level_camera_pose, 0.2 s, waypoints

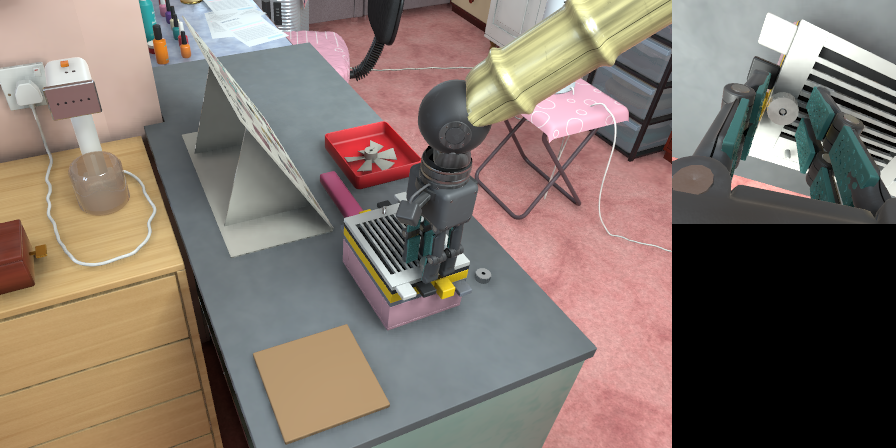R 146 584 606, -1 100 0, -50 -1 87, 35. Base. Camera 705, 1 65 76, 100 -2 0
R536646401499600500450499587035 B500500500

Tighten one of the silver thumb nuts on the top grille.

R536646401499600500424500565035
